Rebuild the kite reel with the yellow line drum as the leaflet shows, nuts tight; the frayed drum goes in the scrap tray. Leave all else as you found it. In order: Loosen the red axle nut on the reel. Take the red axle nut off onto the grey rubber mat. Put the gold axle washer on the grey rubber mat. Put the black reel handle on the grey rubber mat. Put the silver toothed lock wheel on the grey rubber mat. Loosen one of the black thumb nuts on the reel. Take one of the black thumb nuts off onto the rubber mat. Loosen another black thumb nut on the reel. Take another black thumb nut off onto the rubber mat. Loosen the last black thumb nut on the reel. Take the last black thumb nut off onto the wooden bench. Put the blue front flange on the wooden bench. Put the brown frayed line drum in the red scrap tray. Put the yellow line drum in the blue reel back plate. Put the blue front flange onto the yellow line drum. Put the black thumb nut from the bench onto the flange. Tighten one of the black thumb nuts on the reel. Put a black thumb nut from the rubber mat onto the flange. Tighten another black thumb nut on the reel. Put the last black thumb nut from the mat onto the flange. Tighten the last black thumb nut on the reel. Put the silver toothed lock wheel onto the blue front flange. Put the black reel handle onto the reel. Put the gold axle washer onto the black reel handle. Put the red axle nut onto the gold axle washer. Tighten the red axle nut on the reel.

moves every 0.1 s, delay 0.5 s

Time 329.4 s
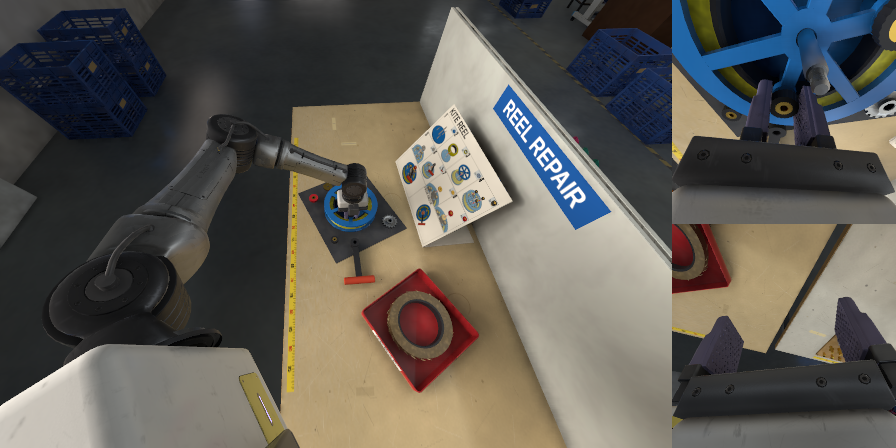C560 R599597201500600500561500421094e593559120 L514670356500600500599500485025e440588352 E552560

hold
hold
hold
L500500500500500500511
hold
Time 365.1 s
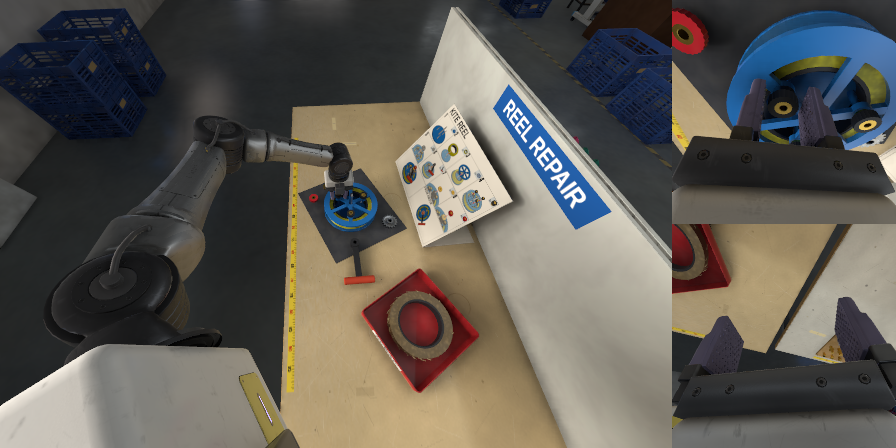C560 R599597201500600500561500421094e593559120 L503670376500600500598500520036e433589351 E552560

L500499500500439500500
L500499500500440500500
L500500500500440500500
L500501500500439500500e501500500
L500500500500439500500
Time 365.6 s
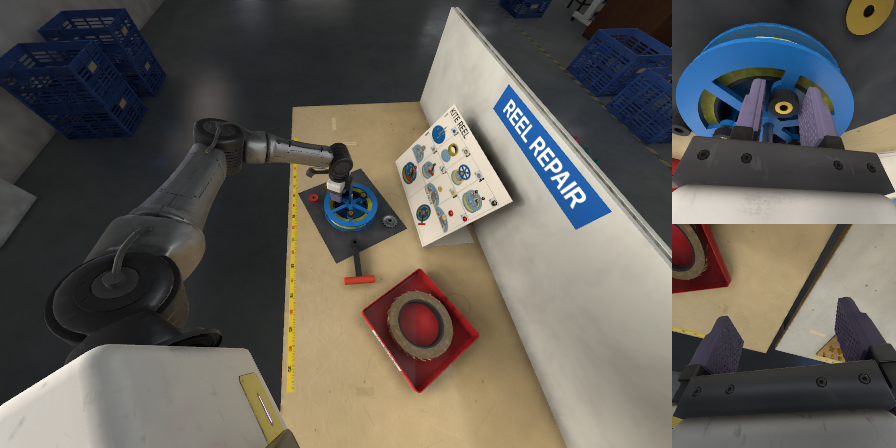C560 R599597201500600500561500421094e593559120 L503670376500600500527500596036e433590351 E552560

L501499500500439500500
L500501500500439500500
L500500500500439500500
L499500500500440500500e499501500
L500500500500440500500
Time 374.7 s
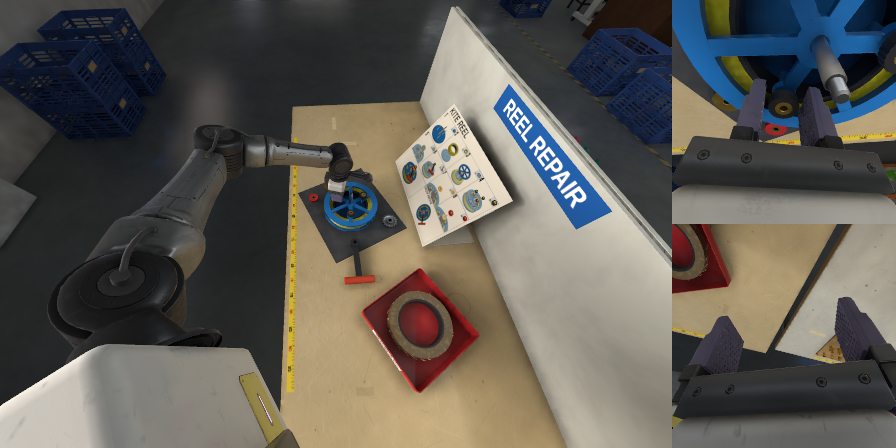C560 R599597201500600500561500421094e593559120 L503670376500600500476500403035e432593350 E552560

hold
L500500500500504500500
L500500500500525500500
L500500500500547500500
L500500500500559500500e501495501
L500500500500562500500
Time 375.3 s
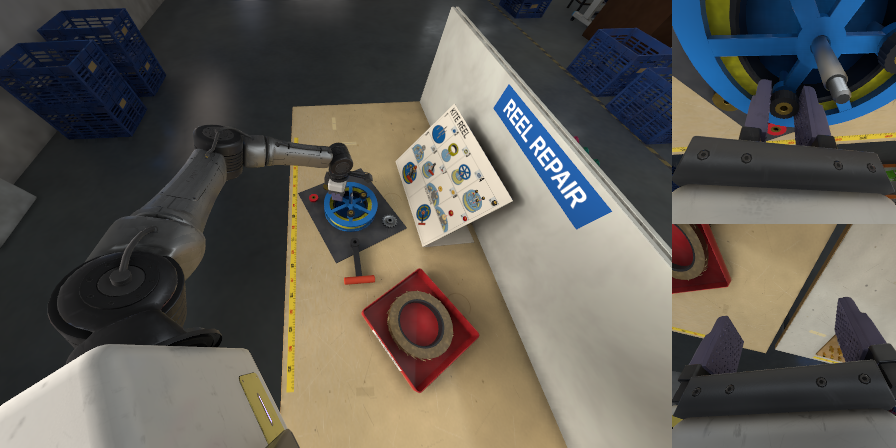C560 R599597201500600500561500421094e593559120 L503670376500600500476500403026e432593350 E552560

L500500500500562500500
L500500501500562500500
L500500501500562500500e501496501
L500500501500562500500
L501500501500561500500
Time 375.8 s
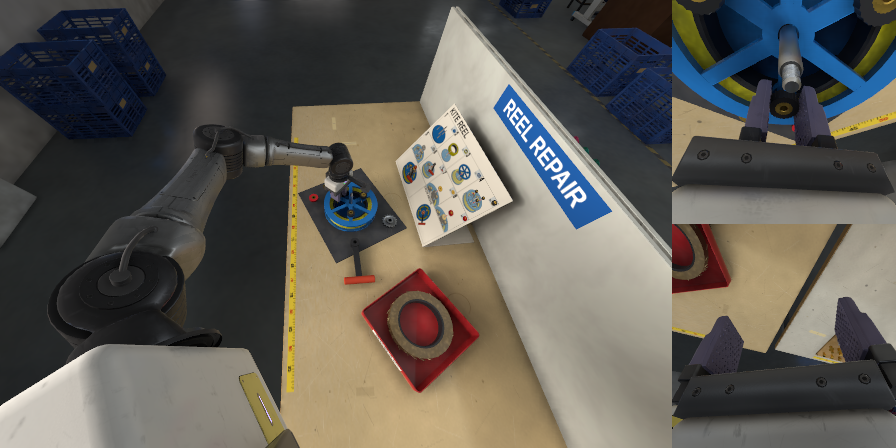C560 R599597201500600500561500421094e593559120 L503670376500600500421500439026e432592350 E552560

L501500500500561500500
L501500500500562500500e502497501
L501500500499562500500
L501500500499562500500
L501500500499562500500
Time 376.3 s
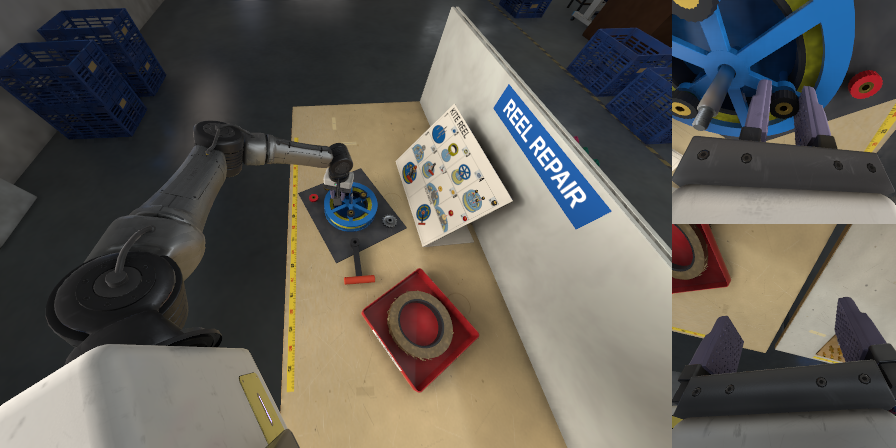C560 R599597201500600500561500421094e593559120 L503670376500600500410500544026e433591351 E552560

L501500500499562500500e502497501
L501500500499562500500
L501500500499562500500
L501500500500561500500
L501500500500561500500e502496501
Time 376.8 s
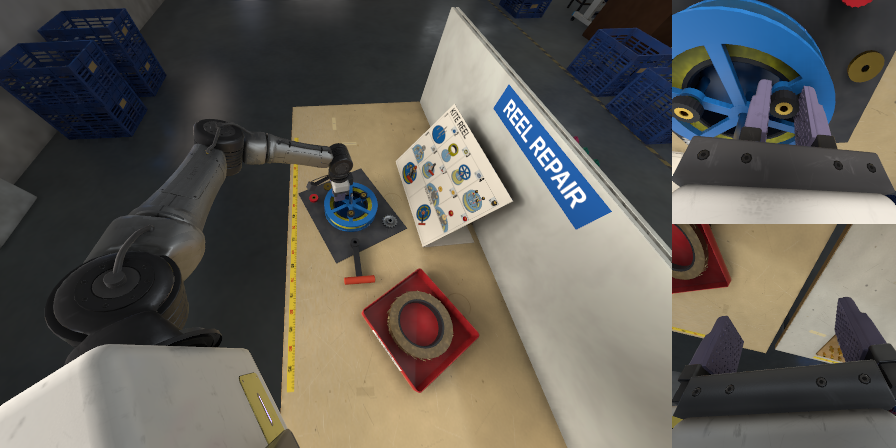C560 R599597201500600500561500421094e593559120 L503670376500600500489500599026e433590351 E552560

L501500499500562500500
L501500499500562500500
L500500499500558500500
L500500499500537500500
L500500500500515500500
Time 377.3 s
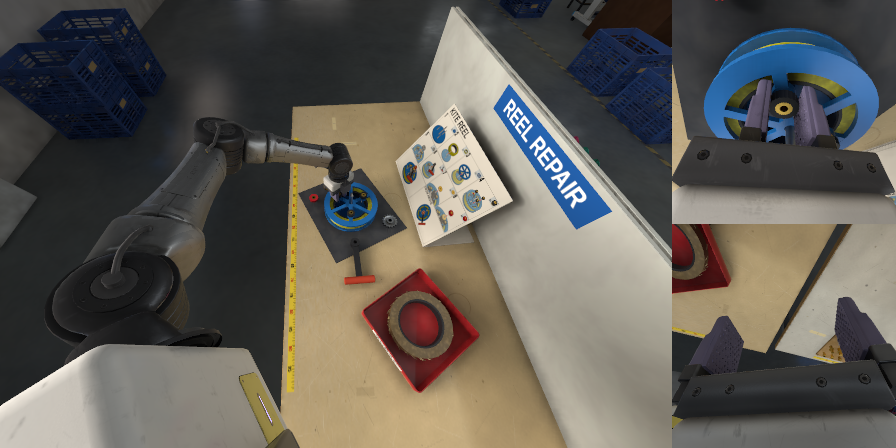C560 R599597201500600500561500421094e593559120 L503670376500600500589500545026e433589351 E552560

hold
hold
L500500499500500500510
hold
hold
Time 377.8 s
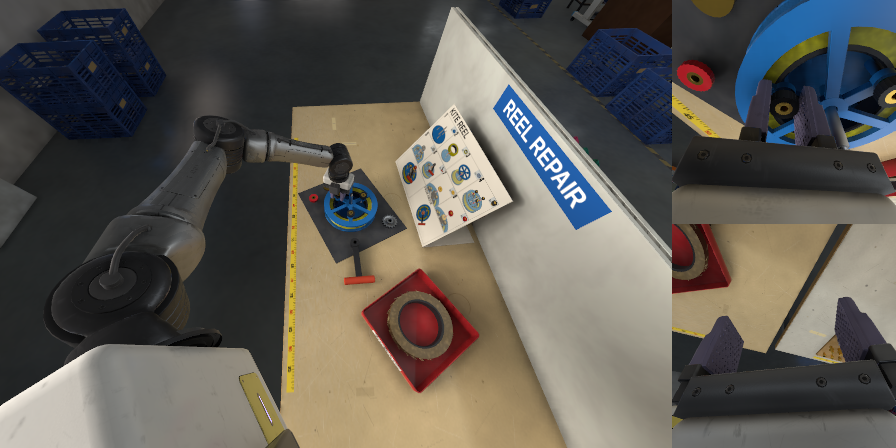C560 R599597201500600500561500421094e593559120 L503670376500600500591500459026e434589351 E552560

L500500500
L500500501500495500500
L500499501500475500500e500499500
L500500500500453500500
L500500500500441500500
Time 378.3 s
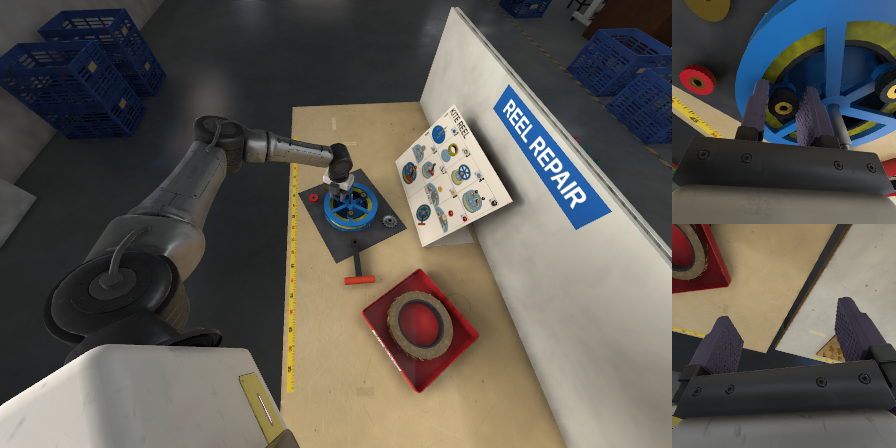C560 R599597201500600500561500421094e593559120 L503670376500600500591500458035e434589351 E552560

L500501500500438500500e500500500
L500500500500438500500
L500499500500438500500
L499500499500438500500
L500501499500438500500e501501500
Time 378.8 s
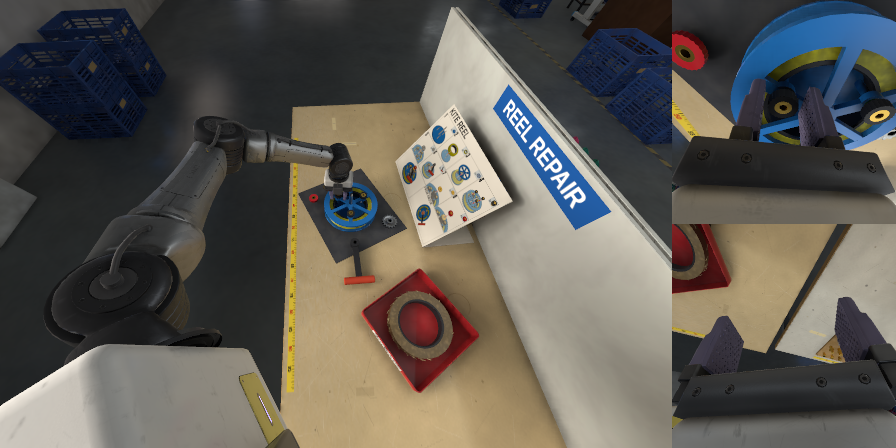C560 R599597201500600500561500421094e593559120 L503670376500600500600500502036e433589351 E552560

L500500500499438500500
L501499501499439500500
L499500500500439500500
L500501500500438500500e500501500
L500500500500438500500
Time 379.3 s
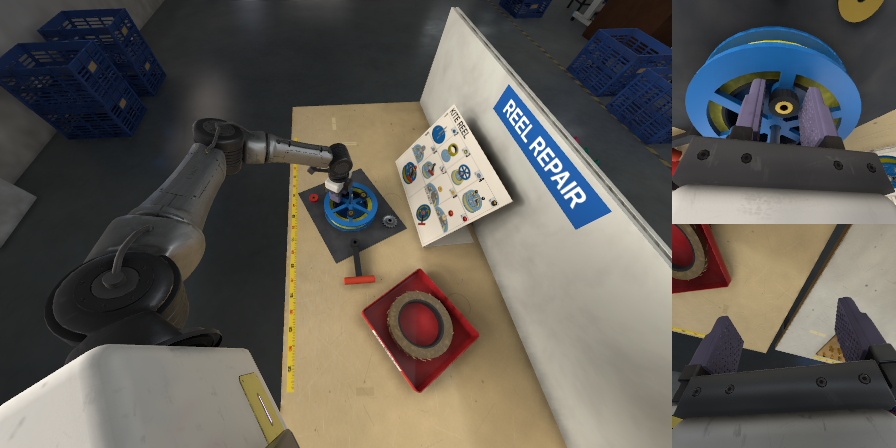C560 R599597200500600500561500421094e593559120 L503670376500600500532500595036e433590351 E552560

L501499501500438500500
L500500500500438500500
L500500499500438500500e501501500
L500500499500439500500
L500500500500439500500
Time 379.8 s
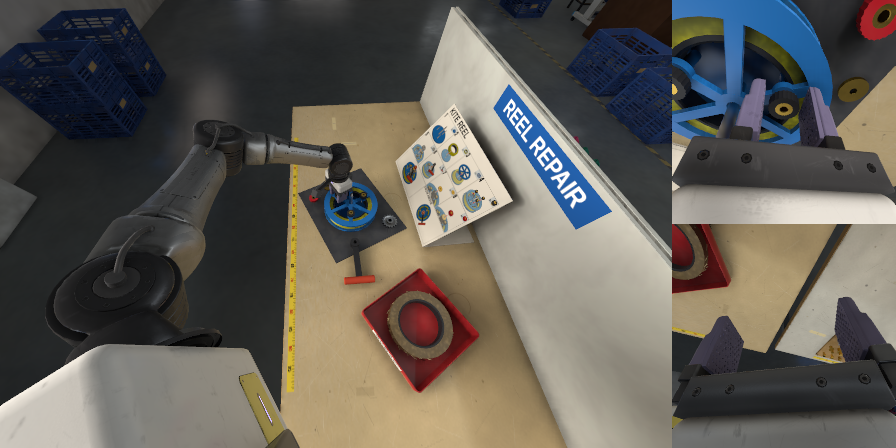C560 R599597200500600500561500421094e593559120 L503670376500600500437500578036e433591351 E552560

L499501500500438500500
L500500500500438500500e500501500
L500500500500438500500
L500500500500442500500
L500500500500463500500
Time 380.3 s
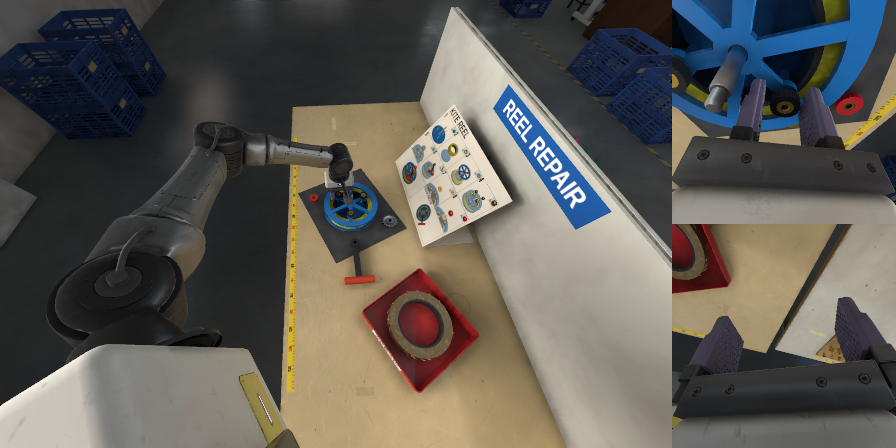C560 R599597201500600500561500421094e593559120 L503670376500600500405500468036e432592350 E552560

L500500500500486500500
hold
hold
L500500500500500500464
hold
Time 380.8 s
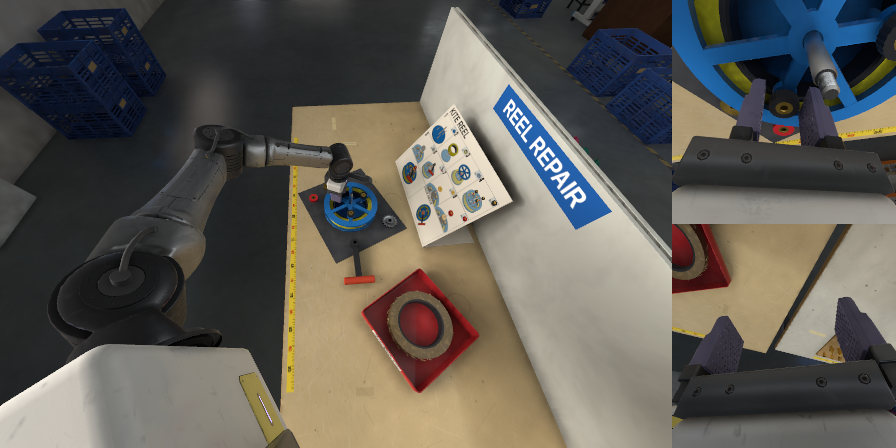C560 R599597201500600500561500421094e593559120 L503670376500600500471500404036e432593350 E552560

hold
hold
hold
hold
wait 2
L500500500500504500500
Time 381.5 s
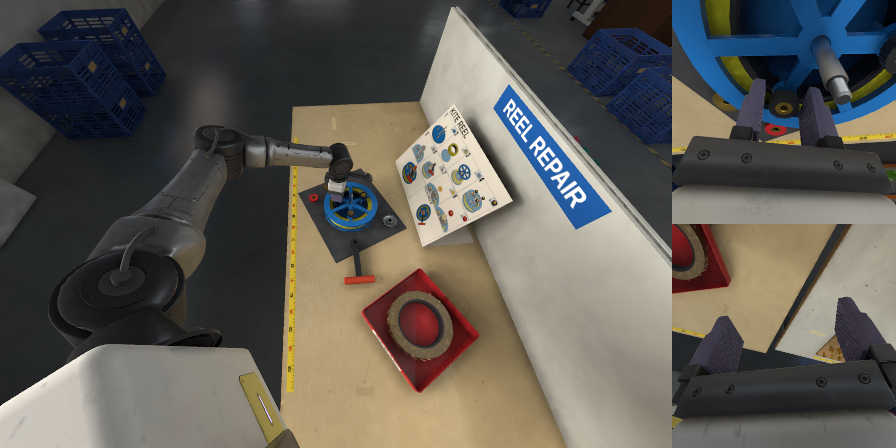C560 R599597201500600500561500421094e593559120 L503670376500600500476500403036e432593350 E552560

L500500500500524500500
L500500500500546500500e501496501
L500500500500557500500
L500500500500559500500
L500500500500560500500
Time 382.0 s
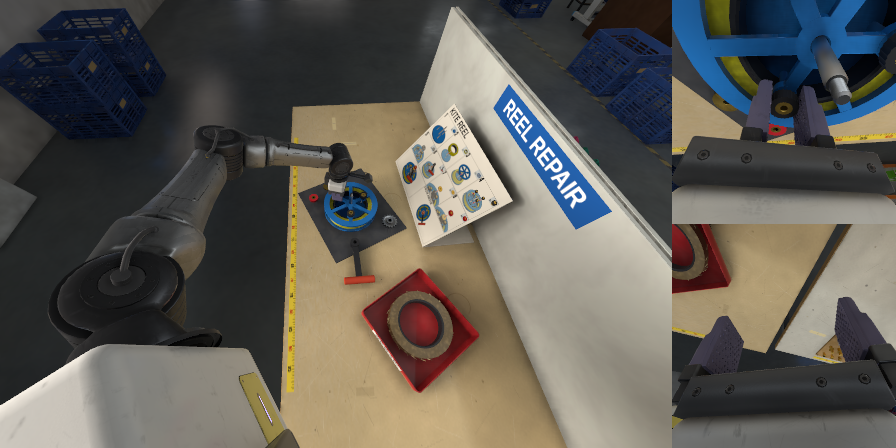C560 R599597201500600500561500421094e593559120 L503670376500600500474500403025e432593350 E552560

L500500500500560500500e501496501
L500500500500560500500
L500500500500559500500
L500500500500560500500
L500500500500560500500e501497501
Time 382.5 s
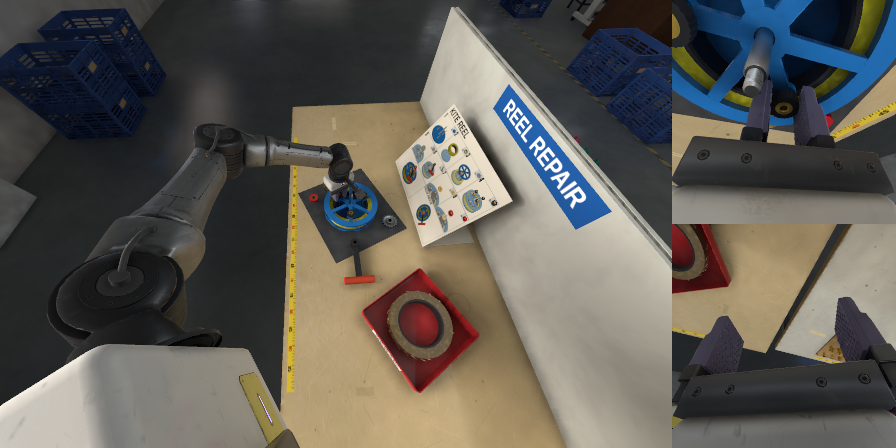C560 R599597201500600500561500421094e593559120 L503670376500600500411500455025e432592350 E552560

L501500500500560500500
L501500500500559500500
L501500500500559500500
L501500500500560500500e502496501
L501500500500560500500
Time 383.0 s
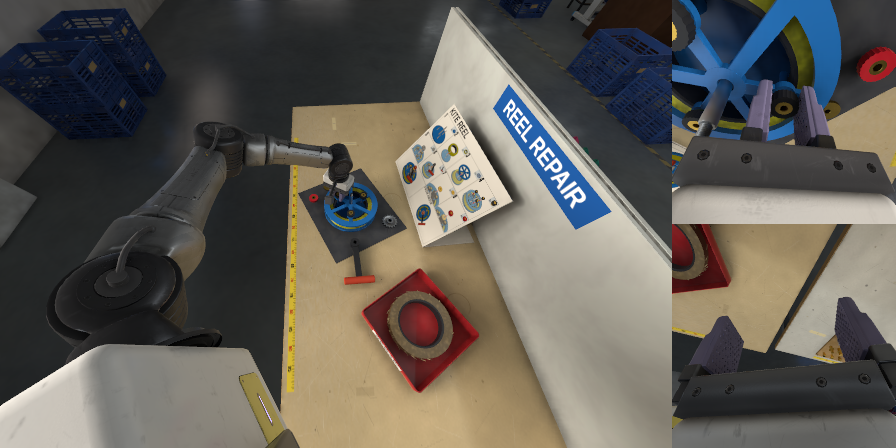C560 R599597201500600500561500421094e593559120 L503671376500600500418500558025e432591350 E552560

L501500500500560500500
L501500500500560500500
L501500500500560500500e502497501
L501500500500560500500
L501500500500559500500
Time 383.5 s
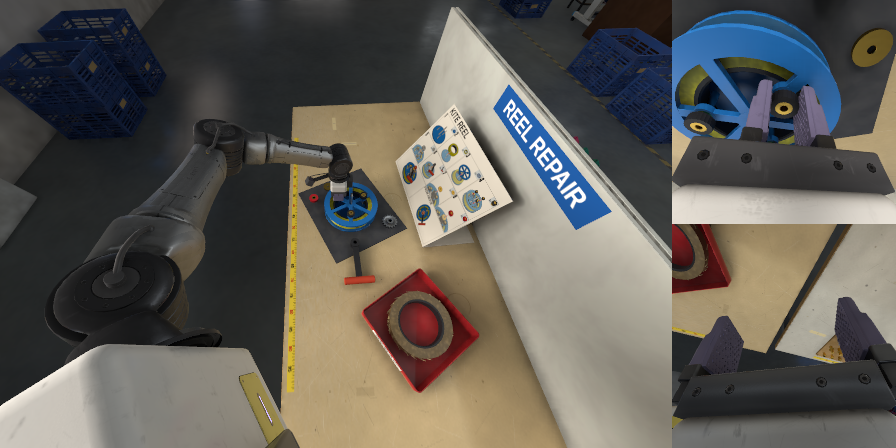C560 R599597201500600500561500421094e593559120 L503671376500600500522500598025e433590351 E552560

L500501500500553500500
L500501500500546500500
L500502500500539500500e502498501
L500502500500534500500
L500502499500529500500
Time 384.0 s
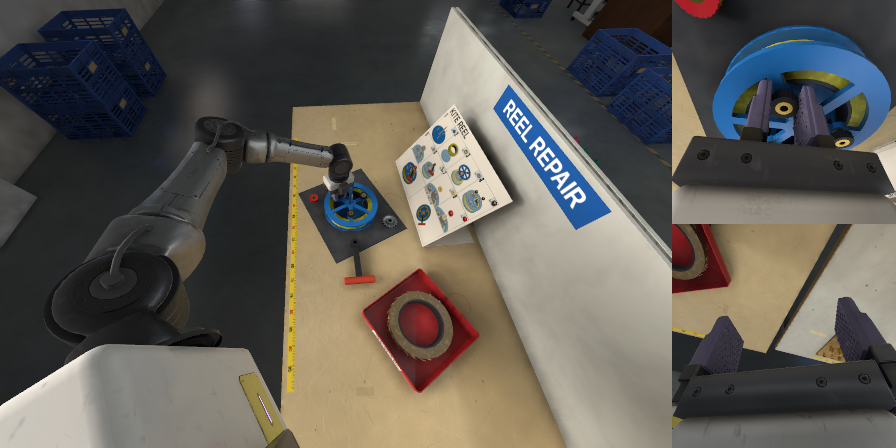C560 R599597201500600500561500421094e593559120 L503671376500600500593500537025e434589351 E552560

L500502499500524500500
L500502500500520500500
L500502500500517500500
hold
L500502499500505500500
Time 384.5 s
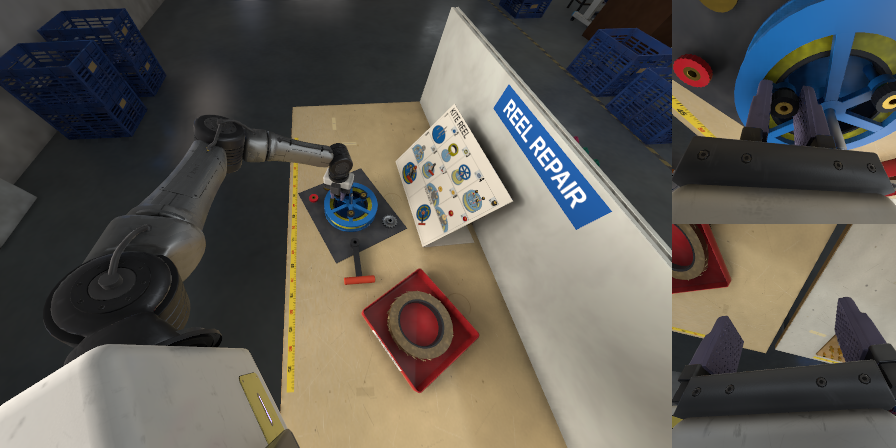C560 R599597201500600500561500421094e593559120 L503670376500600500594500465025e434588351 E552560

hold
hold
L500500499500500500500
hold
hold
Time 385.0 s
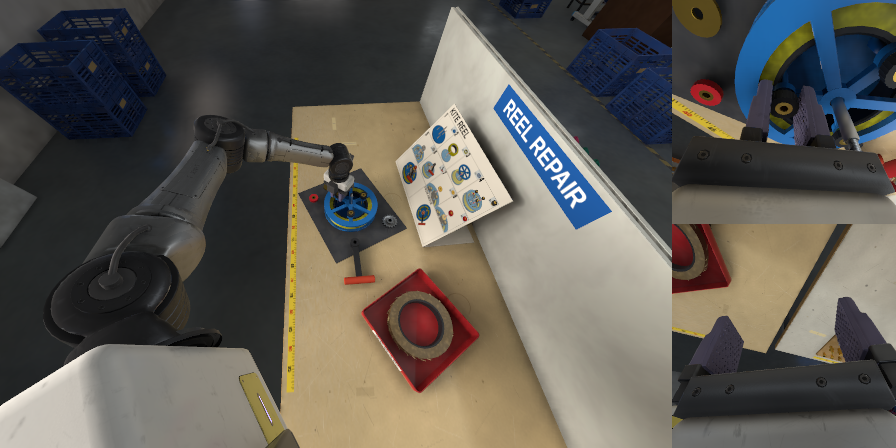C560 R599597201500600500561500421094e593559120 L503670376500600500581500442025e434588351 E552560

hold
L500500500500500500529
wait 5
L500500500
hold
hold
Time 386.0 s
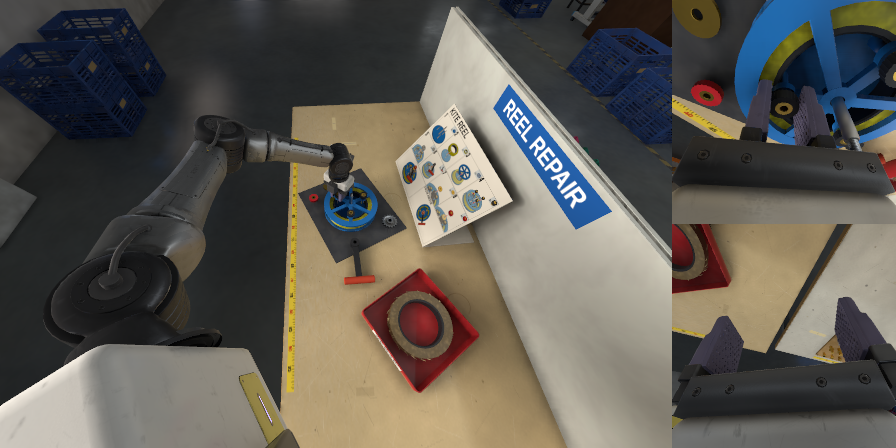C560 R599597201500600500561500421094e593559120 L503670376500600500581500441030e434588351 E552560

L500493500
L500483500500501500500
L500469500500500500500
L502459499500498500500
L515463494500484500500
L530477486500467501500
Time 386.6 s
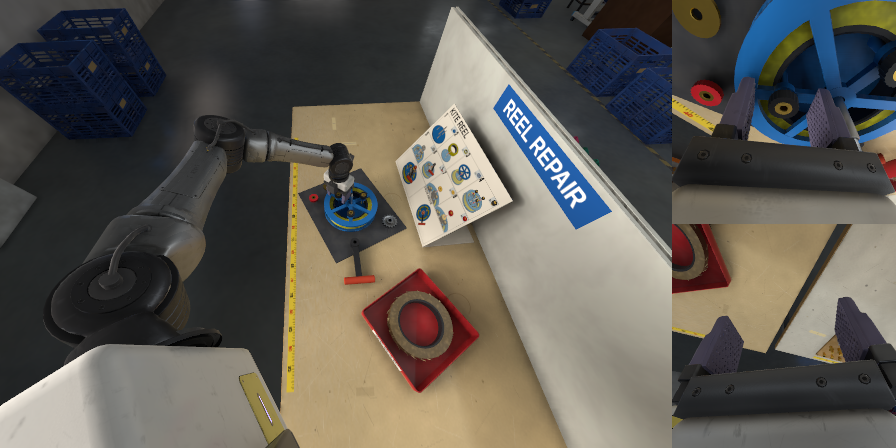C560 R599597200500600500561500421094e593559120 L503670376500600500581500441054e434588351 E552560

L541491481500457501500e533501502
L544499479500453500500e536505500
L543506480500451500500e538508498
L543513480500451500500e540512495
L543520480500452500500e542516492
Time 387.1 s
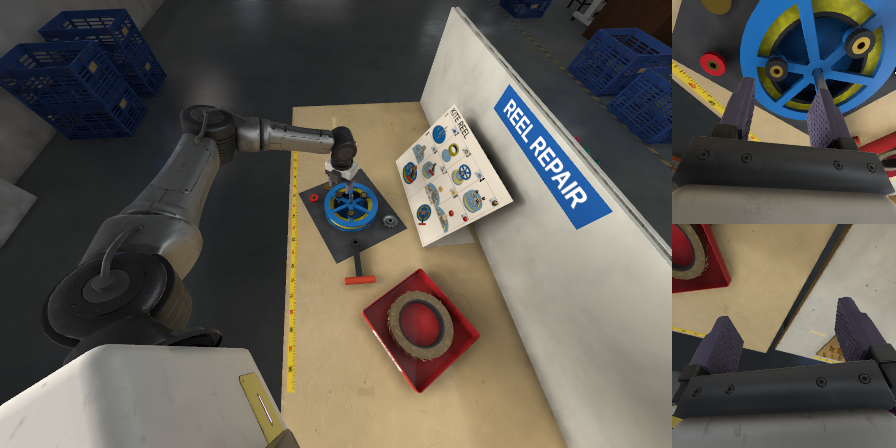C560 R599597201500600500561500421094e593559119 L507654375500600500589500454054e431583352 E552560

L543525480500452500500e544518489
L540529481500454500500
L537531482500458500500
L527529487501469500500
L517524492501481499500
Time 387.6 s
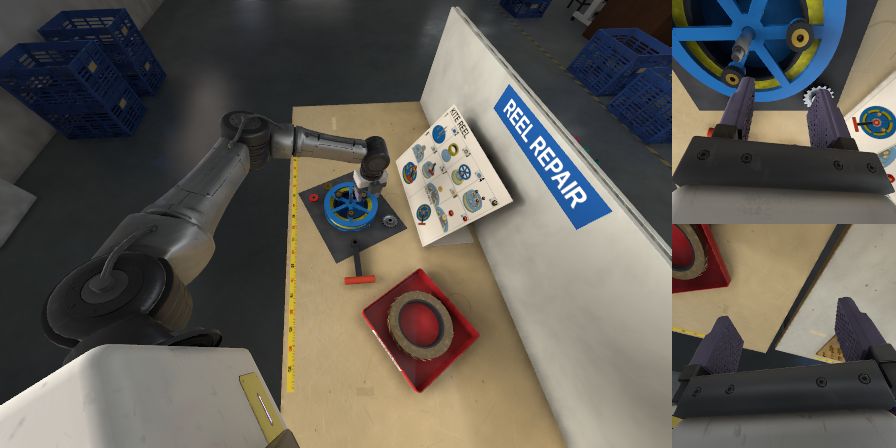C560 R600596201500600500561500421094e593559120 L532657363500600500590500545054e454588351 E552560

L507515497500491499500
hold
hold
hold
L500500500500500500512
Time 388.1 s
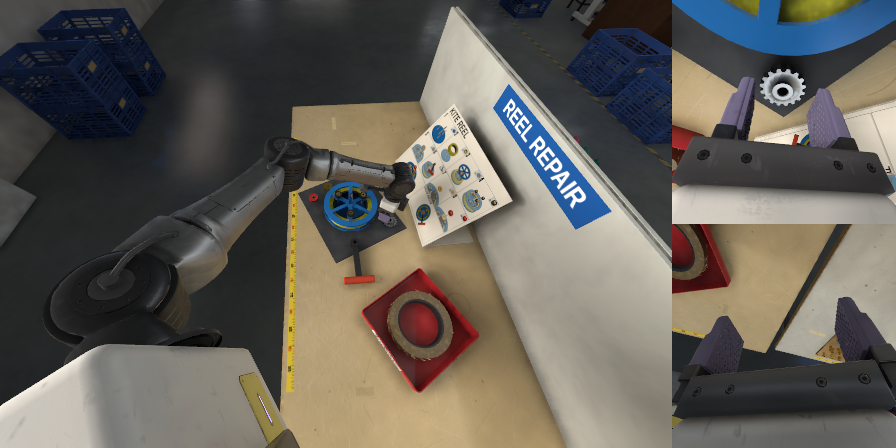C560 R600597200500600500561500421094e593559120 L548672355500600500545500589054e472598343 E552560

hold
hold
hold
hold
L500506500
L500514500
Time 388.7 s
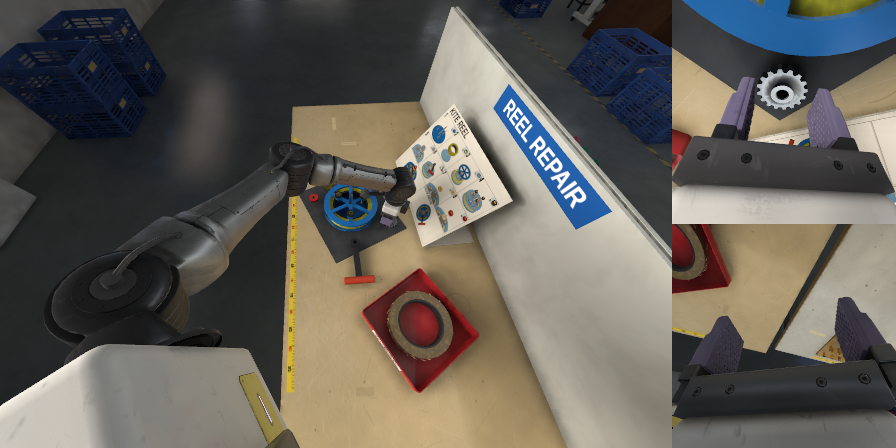C560 R599597201500600500561500421094e593559120 L548674355500600500543500590054e473599342 E552560

L500518500
L500517500501500500500
L500511500
hold
L500501500
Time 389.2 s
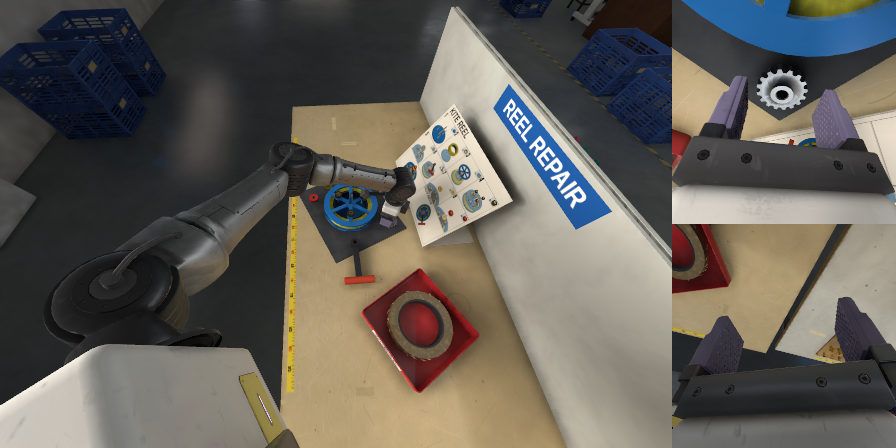C560 R599597201500600500561500421094e593559120 L548675355500600500543500590066e474600342 E552560

hold
L500500500500500500460
L500500500500500500460
L500500500500500500460
hold
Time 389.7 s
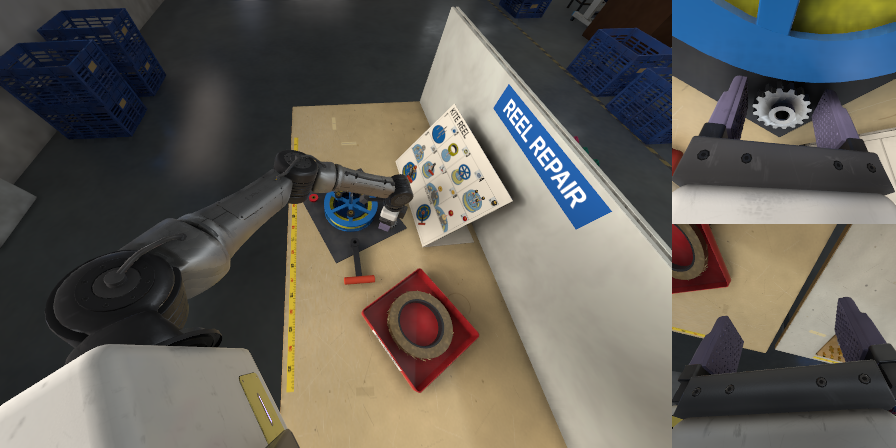C560 R599597201500600500561500421094e593559120 L548681355500600500543500590066e475603340 E552560

L500500500500500500460
L500500500500500500490
L500500500500500500490
L500500500500500500490
hold
hold
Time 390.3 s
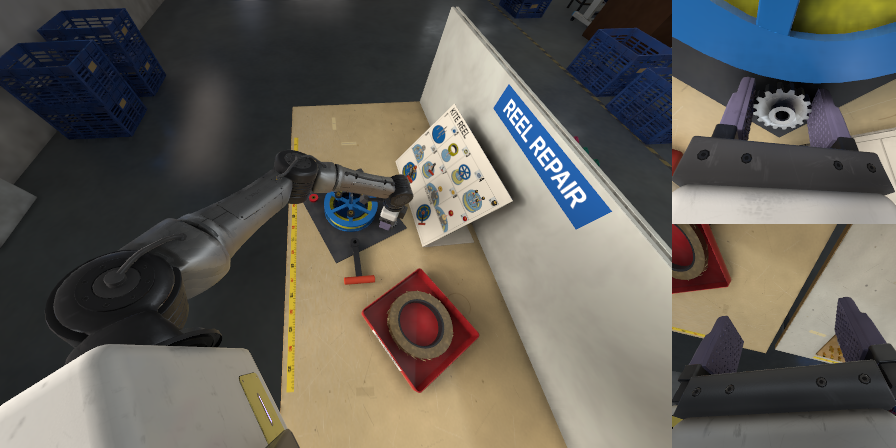C560 R599597201500600500561500421094e593559120 L548681355500600500543500590053e475603340 E552560

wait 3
L500488500
L498476501
L490465506500501500500e484479515
L480461510500502500500e474476518
L468463514499503500500e463478518
L461468516499503500500e458480516
L458471517500503501500e458479514
L458473518500504501500
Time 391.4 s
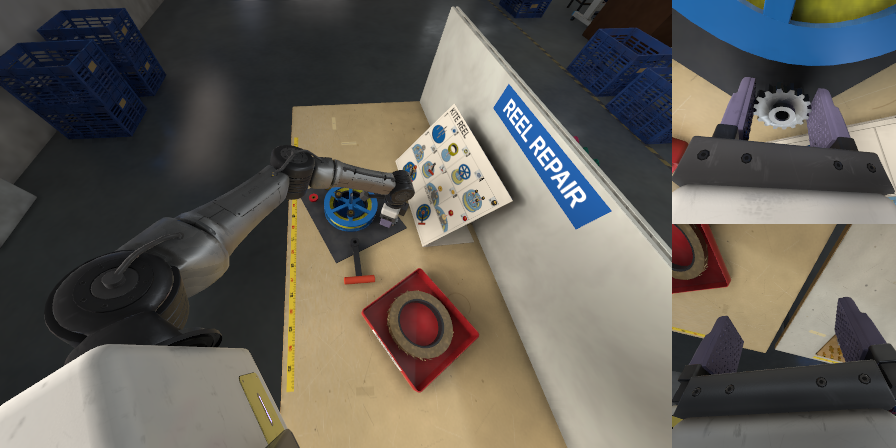C560 R600597201500600500561500421094e593559120 L547673356500600501543499590053e471598343 E552560

L457477518499504500500
L458483518499504500500
L466492514
L477499510500502500500
L489502505
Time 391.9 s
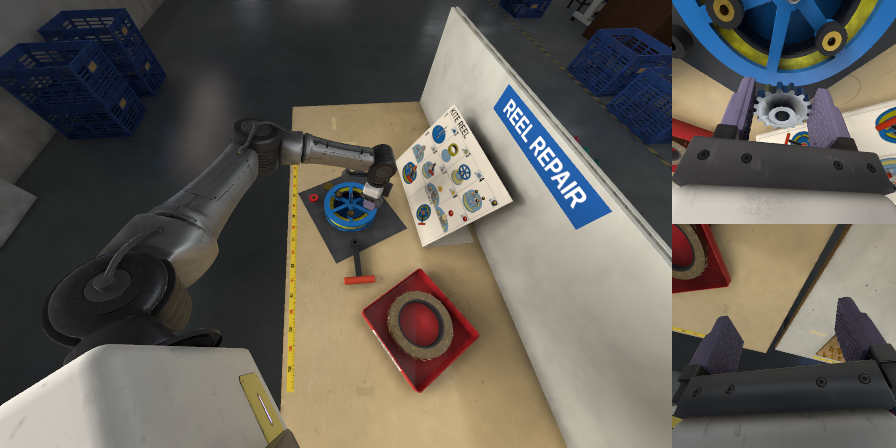C560 R599597201500600500561500421094e593559120 L528656364500600501549499587053e450587351 E552560

hold
hold
L500500500
hold
L499503500
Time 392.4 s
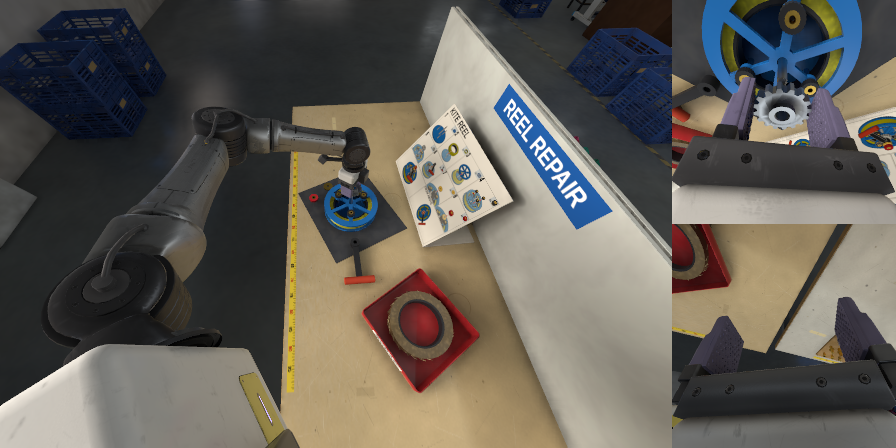C560 R599597200500600500561500421094e593559120 L513652370500600500553500585053e436584352 E552560

L500505500
L500506499
L500505499
L500506500
L500506501
L500506500
L500505500
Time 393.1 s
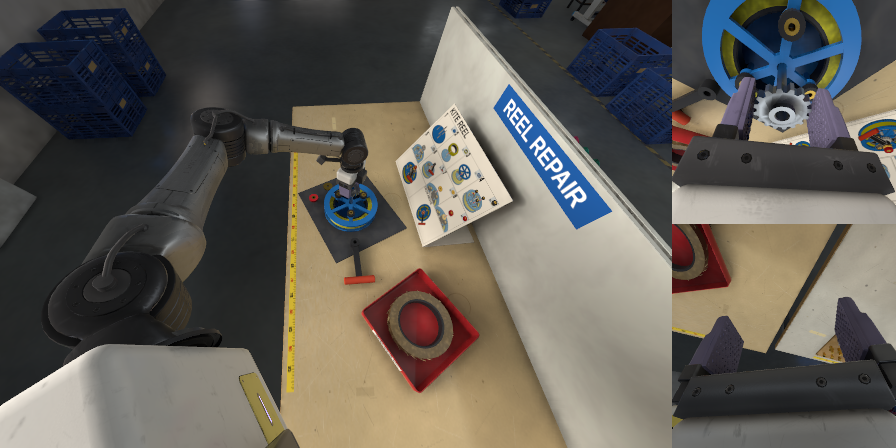C560 R599597201500600500561500421094e593559120 L512653370500600500553500585053e436585352 E552560

L500506500
L500506500
L500506500
L500505500
L500505500
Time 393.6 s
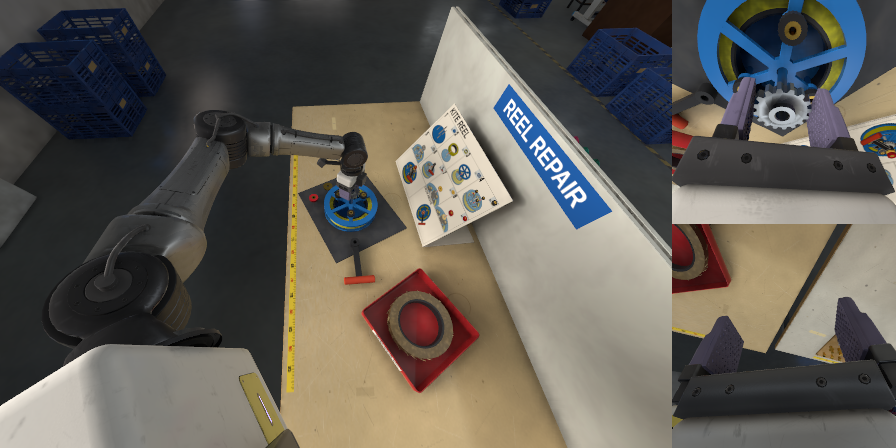C560 R599597201500600500561500421094e593559120 L512656370500600500553500585053e436586352 E552560

L500506500
L500506500
L500506500
L500506500
L500506500
